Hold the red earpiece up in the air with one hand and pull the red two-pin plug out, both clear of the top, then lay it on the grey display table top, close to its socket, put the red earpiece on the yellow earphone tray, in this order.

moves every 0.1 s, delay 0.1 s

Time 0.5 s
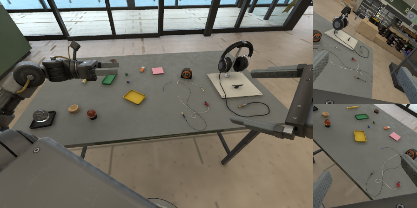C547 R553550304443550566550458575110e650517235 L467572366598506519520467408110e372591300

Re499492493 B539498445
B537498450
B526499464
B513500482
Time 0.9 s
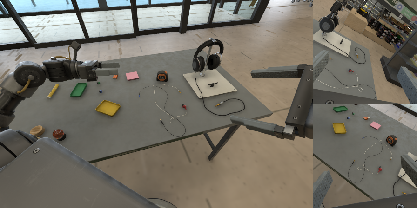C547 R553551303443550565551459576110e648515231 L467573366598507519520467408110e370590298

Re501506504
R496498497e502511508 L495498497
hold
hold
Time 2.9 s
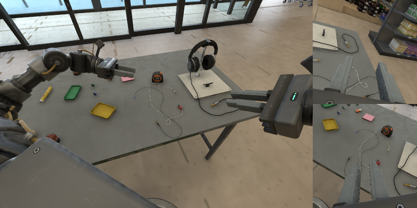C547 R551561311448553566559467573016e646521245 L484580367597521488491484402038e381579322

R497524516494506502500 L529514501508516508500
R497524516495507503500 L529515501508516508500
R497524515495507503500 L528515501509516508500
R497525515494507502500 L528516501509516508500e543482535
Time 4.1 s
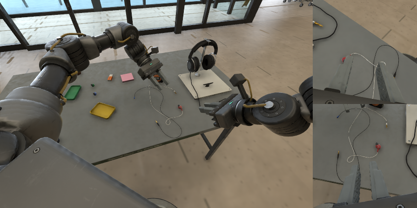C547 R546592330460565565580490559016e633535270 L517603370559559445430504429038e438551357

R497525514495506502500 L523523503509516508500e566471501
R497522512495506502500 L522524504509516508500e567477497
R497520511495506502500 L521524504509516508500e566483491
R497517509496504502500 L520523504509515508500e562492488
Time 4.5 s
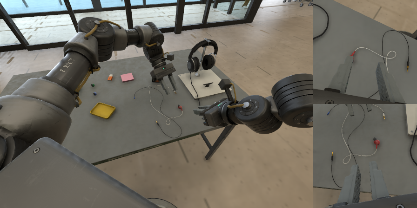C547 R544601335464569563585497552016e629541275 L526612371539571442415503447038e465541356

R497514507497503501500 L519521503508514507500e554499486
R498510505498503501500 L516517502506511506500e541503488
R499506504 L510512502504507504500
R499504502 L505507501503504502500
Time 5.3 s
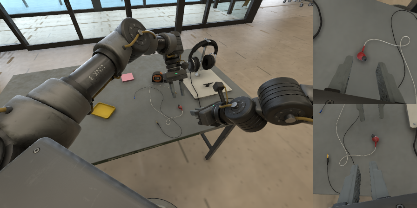C547 R543606338465570562587500549016e627544277 L533619373522580444407500463038e484541350

L503510494500503500500
L506518489500505500500e503506499
L507524487500506500500e504509499
L506524488500504500500e504511499
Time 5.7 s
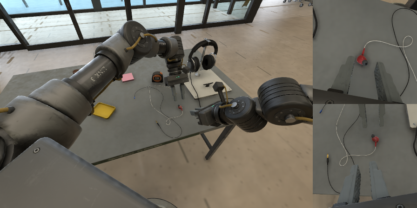C547 R543606338465570562587500549016e627545277 L535626369518580443405500469033e486544350

L504520491500502500500e504512500
L502515494e501509500
L501512496e500508499
Le500504500
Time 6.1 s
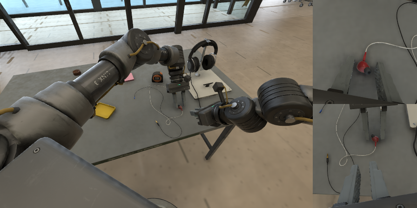C547 R543606338465570562587500549016e627545277 L537633366517580442404500471033e487548350

hold
L500500500
hold
hold
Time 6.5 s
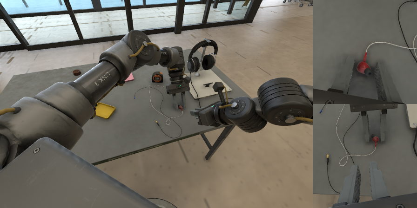C547 R543606338465570562587500549016e627545277 L537633366517580442404500471033e487549350

L500500500500500500477
hold
hold
hold
hold
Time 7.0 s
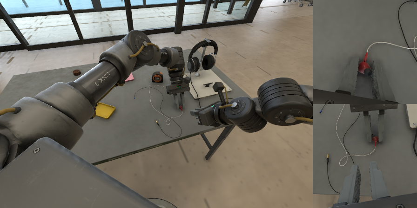C547 R543606338465570562587500549016e627545277 L537633366517580442404500471020e487549350

hold
R499499501 L500496500
R499498503 L500490500499500500500
R499497506501500501500 L499480499498498499500
R498496509 L497471496497495499500
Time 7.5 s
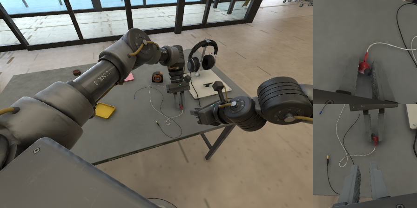C547 R543606339465570563587500549016e626545277 L536630366518579442405500470020e485546350

R497494513502500501500 L495467494495492498500
R494492518503500501500 L494471491492489497500
R494495520503500501500 L493475490490487496500
R493501520502500501500 L494477491490487496500
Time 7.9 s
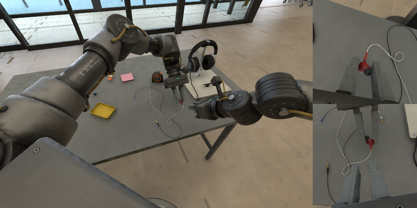C547 R541603346464567565587500549016e624546279 L534618363530573438410500457020e472540354

R494506516 L495481493492489497500
R494508512 L497487495495492498500
R496507508 L498492497497496499500
R497506505
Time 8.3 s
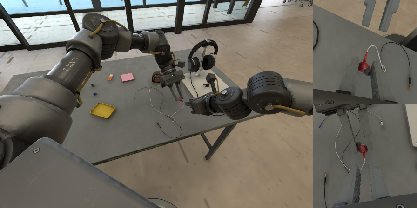C547 R539606351463566565587500549016e622549282 L533612361540567437416499446020e460540356

R499504503 L500499499
hold
hold
hold
R497503504499501500500
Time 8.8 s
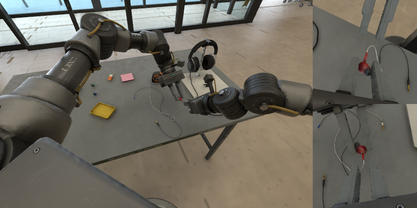C547 R538607352463566565587500549016e621550282 L533612360539566436416498446020e460540356

R494507509499502500500
R492510511499502500500
R492510511
R494508509
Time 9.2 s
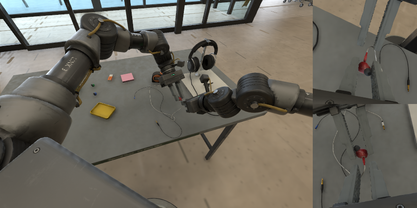C547 R536611356465567565588501547016e617552285 L533612360539566436416498446020e460540356

R496507507
hold
hold
hold
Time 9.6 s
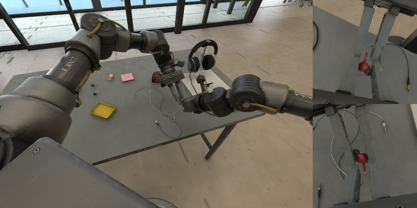C547 R535612358465567565588501547016e615554286 L533612360539566436416498446020e460540356

hold
hold
R500500500500500500494
hold
R500500500500500500494
R500500500500500500496
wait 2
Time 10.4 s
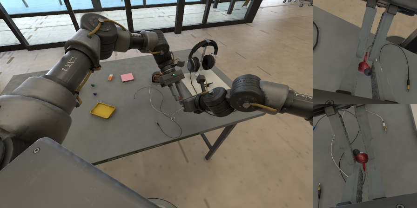C547 R535612358465567565588501547010e615554286 L533612360539566436416498446020e460540356

R500500499500500500497
R500500499500500500497
hold
hold
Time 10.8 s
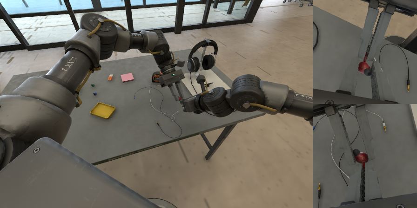C547 R535612358465567565588501547003e615554286 L533612360539566436416498446020e460540356

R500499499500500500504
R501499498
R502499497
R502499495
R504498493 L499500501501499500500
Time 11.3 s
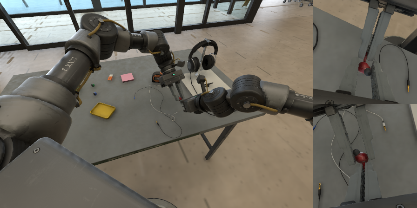C547 R535612357465567565588501547003e616554285 L533611360539566436416498447020e460540356

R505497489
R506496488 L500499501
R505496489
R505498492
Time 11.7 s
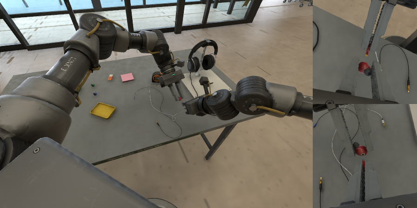C547 R537611353465567565588501547004e619553283 L533611360540566437416499446020e460540356

R502499496499500500504
hold
hold
hold
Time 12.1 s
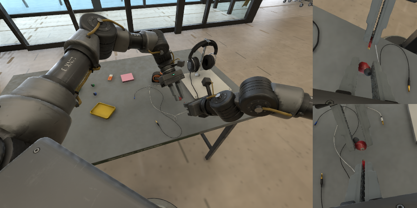C547 R538611352465568565588501547003e620552283 L533611360540566437416499446020e459540356

hold
hold
R498503502499501499500 L497500500500498500500
R496507505498502499500 L493501500500495501500
R492513510496504498500 L486502500500491501500
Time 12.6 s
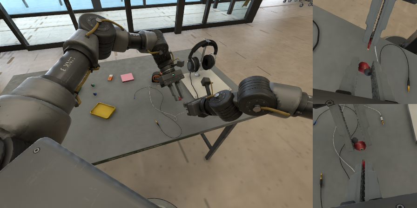C547 R537612353466569564589501546003e617552284 L532612361541567438418498443020e456541357

R489518514494506497500 L481502499500488501500
R485524518492508496500 L476502500500485502500
R484527520491509495500e455502523 L474502500500484502500
R484527520491509495500e452502521 L473503500500483502500
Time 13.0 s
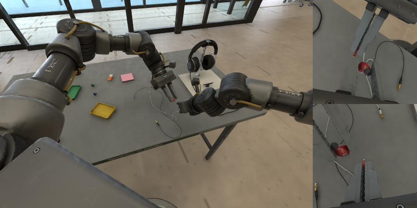C547 R532621360476577559593501537003e604554292 L523613360551568447430497428020e438544356

R485525519492509496500 L473503500500483502500
R489522514494507497500 L475502500500484502500
R493518508496504498500 L478502499500486501500
R498514503 L484501499500490501500
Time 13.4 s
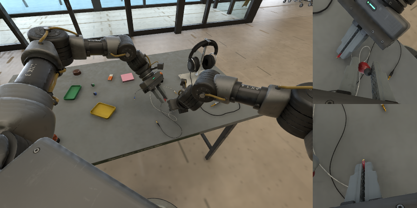C547 R527630366485583554596500528003e589556297 L513614360560569460449495414020e419547352

R500509501 L490501500500494501500
R501505500 L496500500500497501500
hold
hold
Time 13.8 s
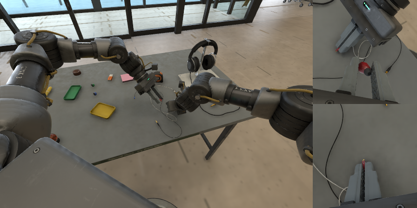C547 R527633366485583553596500528003e587558297 L510614360561570464454495411020e414548351

L500500500
hold
R500499500500500500519
hold
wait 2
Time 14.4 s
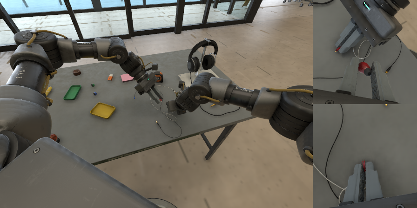C547 R527633366485583553596500528020e588558297 L510614360561570464454495411020e415548351

hold
hold
hold
hold
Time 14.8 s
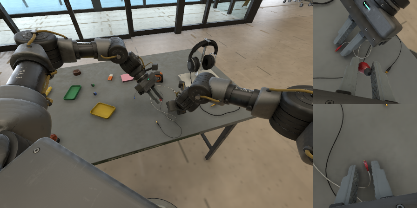C547 R527633366485583553596500528022e587558297 L510614360561570464454495411020e415548351

hold
hold
hold
hold
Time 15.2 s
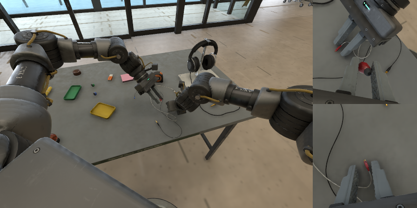C547 R527633366485583553596500528022e587558297 L510614360561570464454495411020e415548351

hold
hold
hold
hold
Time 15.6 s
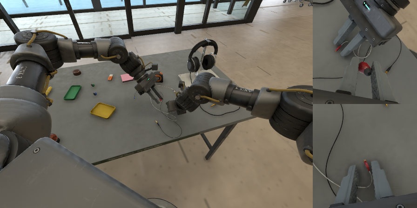C547 R527633366485583553596500528022e587558297 L510614360561570464454495411020e415548351

R501499499 L496499500500498500500
R501498499 L491498500500495500500
R500496499 L482496499500490501500
R499494499 L475495499500486502500
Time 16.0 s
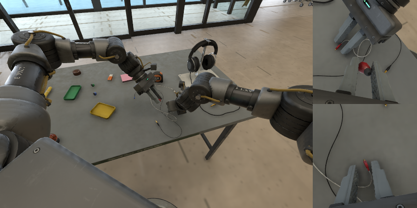C547 R527633366485583553596500528022e588558297 L508614360563570467458495409020e409548348

R500492498 L469494499501483502500
R501490497 L467494499501482502500
R502489497 L466494500500482502500
R501487498 L466495500500482502500
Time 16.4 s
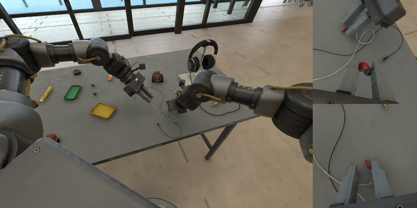C547 R527629365485583554596499528022e589555297 L495611360567572483481495402020e393549339

R501486498 L466496499500482502500
R501484498 L466497499500481503500
R502483497 L466499499500481503500
R502483497 L465501499500482503500
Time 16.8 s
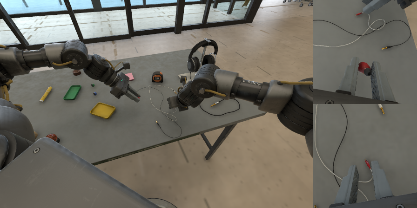C547 R528623364485583554596499528022e590551296 L481610360567574501508494400020e379550327

R502482497 L465503500500482502500
R503481498 L465505500501481502500
R503482498 L465507499501481502500
R503482498 L464509499500481503500
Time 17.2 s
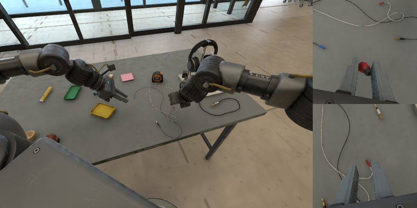C547 R529616363485583554596500528022e591546296 L467612360562576519534496406020e369552313

R502485497 L464511499500482503500
R502486498 L464512499500482503500
R501488499 L464513499500481502500
R501490499 L464513498500481502500e487506470
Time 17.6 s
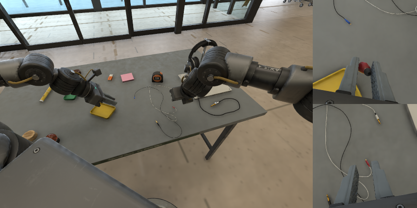C547 R529610362485583554596500528022e592542295 L452616359552578534557497418020e363553302

R501492499 L465513498501482502500e489507472
R501494499 L469511499501485502500e491506476
R501495499 L477509499500489502500
R501496500 L485505500500492501500
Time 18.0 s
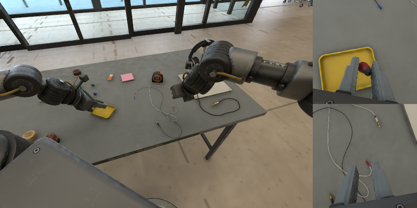C547 R530607362485583554596499528022e593540295 L438621359541579545575499434020e359556292

L493503500500495501500
hold
hold
L500499499
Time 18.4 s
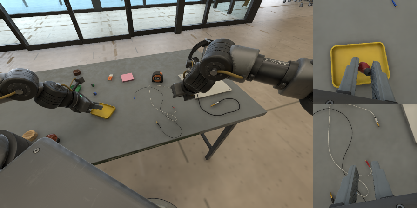C547 R530606362485583553596500528022e593540295 L435622359537580548579500438020e359555291

hold
hold
L500500500
hold
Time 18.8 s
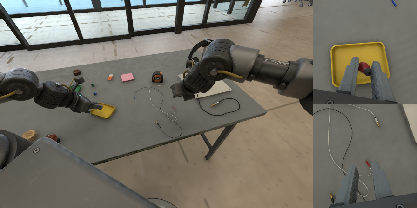C547 R530606362485583554596500528022e593540295 L435622358537580548579500438020e359556291

hold
hold
hold
hold
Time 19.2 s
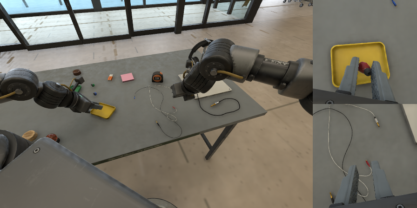C547 R530606362485583553596500528022e593540295 L435622358537580548579500438020e359555291

hold
hold
hold
hold
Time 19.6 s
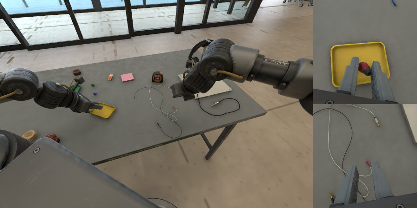C547 R530606362485583553596500528022e593540295 L435622358537580548579500438020e359555291

hold
hold
hold
hold
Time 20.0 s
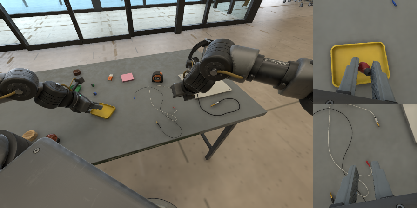C547 R530606362485583553596500528022e593540295 L435622358537580548579500438020e359555291

hold
hold
L502505503
L503511507
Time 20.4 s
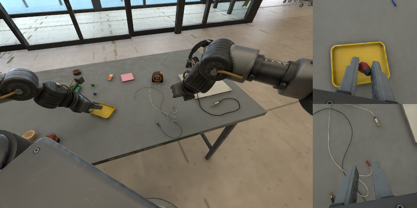C547 R530606362485583553596500528022e593540295 L435622359538580548579500438020e359555291

L504518510
L504520510
L502518506
L501512502
